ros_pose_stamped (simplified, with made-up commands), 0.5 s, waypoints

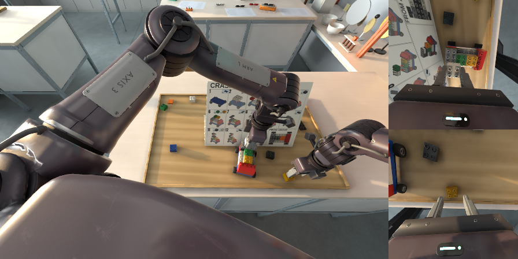R 467 -264 72, 0 1 -100, 49 -87 -1, 48. L 496 -52 135, -1 0 -100, -99 -16 1, 31. Base. Head 24 56. Camera 123 24 681, 51 23 -83, 40 -92 0
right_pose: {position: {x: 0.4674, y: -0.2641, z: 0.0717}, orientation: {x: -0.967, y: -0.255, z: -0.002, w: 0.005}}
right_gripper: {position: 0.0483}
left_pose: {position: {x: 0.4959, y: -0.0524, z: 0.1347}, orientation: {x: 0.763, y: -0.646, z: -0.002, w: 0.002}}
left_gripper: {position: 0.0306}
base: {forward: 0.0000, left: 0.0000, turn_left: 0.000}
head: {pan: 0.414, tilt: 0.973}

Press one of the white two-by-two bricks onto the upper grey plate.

right_pose: {position: {x: 0.4674, y: -0.2637, z: 0.0721}, orientation: {x: -0.967, y: -0.254, z: -0.001, w: 0.004}}
left_pose: {position: {x: 0.5061, y: -0.0660, z: 0.1169}, orientation: {x: 0.761, y: -0.649, z: -0.001, w: 0.001}}
left_gripper: {position: 0.0189}
base: {forward: 0.0001, left: 0.0001, turn_left: 0.000}
